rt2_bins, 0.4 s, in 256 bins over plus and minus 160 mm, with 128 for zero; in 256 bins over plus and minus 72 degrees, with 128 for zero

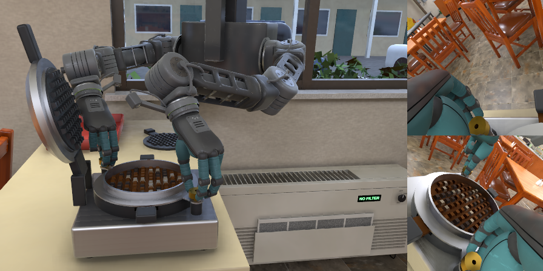R 695 14 966, 1 0 -100, 55 84 1, 22, tips 16 28 124, 24 65 125, 6 65 125, -10 43 56. L 740 270 968, 0 1 -100, -39 -92 -1, 21, tips 15 -29 124, 23 -65 125, 5 -65 125, -10 -42 56. Base. Camera 1285 556 1261, -85 -43 -29, -45 89 2

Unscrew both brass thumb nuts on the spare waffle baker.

0 128 128 128 128 128 112 186 128 109 134 129 137 130 128 139 131 128 128 128 128 129 128 128 128 112 187 127 149 134 129 117 131 127 118 132 128 128 127 128 128 128
